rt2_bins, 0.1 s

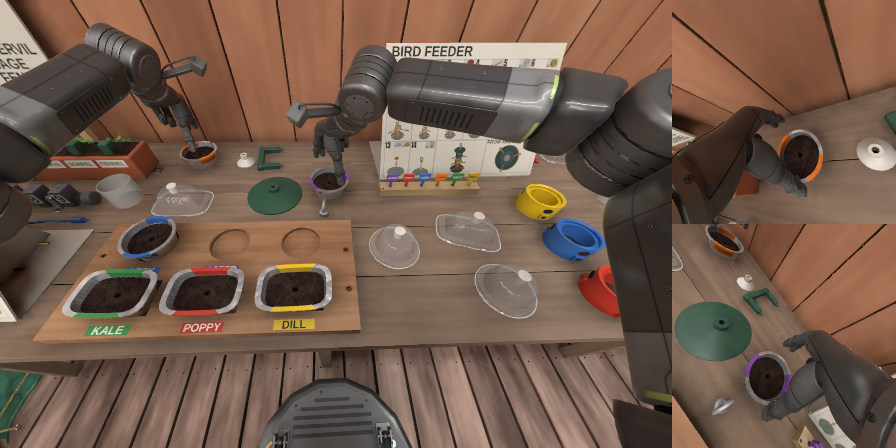R 610 -10 79, 0 -1 -100, 92 40 0, 96, tips 15 -12 123, 24 106 124, 6 106 126, -10 41 66, -21 39 59. L 745 349 83, 0 0 -100, -93 -36 -1, 96, tips 15 12 123, 24 -106 124, 6 -106 125, -10 -40 66, -21 -39 59. Base. Camera 177 -3 395, 63 -4 -77, -4 -100 1

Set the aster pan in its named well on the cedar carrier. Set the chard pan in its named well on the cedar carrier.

0 129 128 123 129 128 128 0 128 128 128 128 128 128 128 128 128 128 128 128 128 128 128 128 128 123 128 128 130 1 128 128 128 128 128 128 128 128 128 128 128 128 128 128 128 128 128 128
